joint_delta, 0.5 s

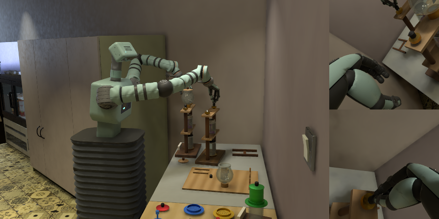R joints 103 14 -58 50 99 -80 35, 605 126 336, 0 0 -100, 71 70 0, 0, tips 13 34 104, 18 43 106, 4 43 105. L joints 47 127 -35 127 126 -49 27, 396 361 344, -1 0 -100, -97 25 0, 38, tips 13 -14 105, 18 -64 105, 3 -64 105. Torso joints 242. Base. Camera 736 -1928 697, -20 96 -20, 98 20 -3

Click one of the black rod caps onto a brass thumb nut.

R483498495505485516496500t501508497i500494498m500498499 L496493505495497495504500t500500500i500500500m500501500 B500500500
